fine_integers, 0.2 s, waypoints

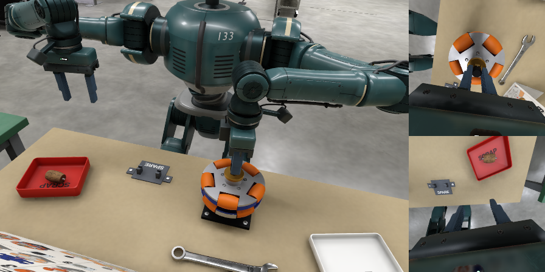R 327 -263 1021, 0 0 -100, 17 -99 0, 58. L 380 153 946, 0 0 -100, 99 16 0, 20. Base. Camera 837 174 1369, -78 -17 -61, -25 97 5
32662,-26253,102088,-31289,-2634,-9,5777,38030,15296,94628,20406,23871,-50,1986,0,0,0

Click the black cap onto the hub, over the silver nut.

32570,-26168,102140,-31310,-2577,-27,5777,38030,15296,94828,20473,23817,-75,3586,-50,-19,-2
